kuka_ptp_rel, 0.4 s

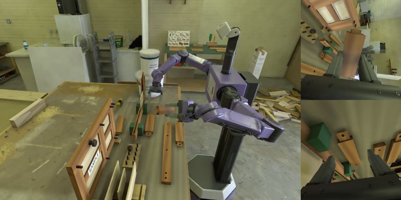R joints 111 25 64 90 110 59 131, 538 9 139, 4 46 -89, -99 11 1, 78. L joints 90 114 113 103 124 71 2, 438 493 393, 78 -52 -35, 6 -48 87, 39. Torso joints 786. Base. Camera 453 1203 866, 9 -86 -51, -100 -10 0

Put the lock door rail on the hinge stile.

R: PTP_REL {A1 -4.87, A2 -11.16, A3 1.35, A4 -13.73, A5 0.74, A6 3.64, A7 -6.73}
L: PTP_REL {A1 0.03, A2 0.09, A3 0.08, A4 0.19, A5 -0.02, A6 -0.04, A7 0.13}
L: GRIP(29.1)
